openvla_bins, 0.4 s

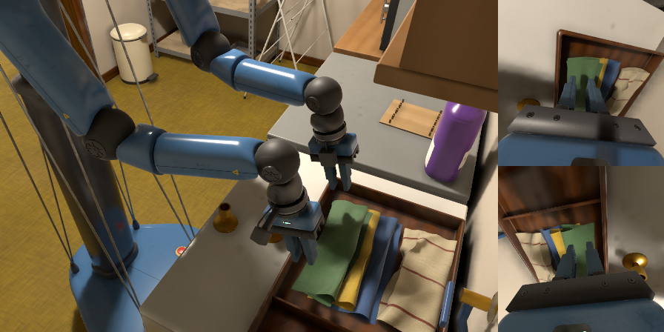R 107 171 801, 27 80 54, -85 -6 53, 22. L 209 38 949, 27 80 53, 85 6 -53, 22. Base. Camera 1610, 0 -74 -67

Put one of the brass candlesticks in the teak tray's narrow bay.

126 121 124 128 128 128 58 126 122 123 128 128 128 59 128 128 128
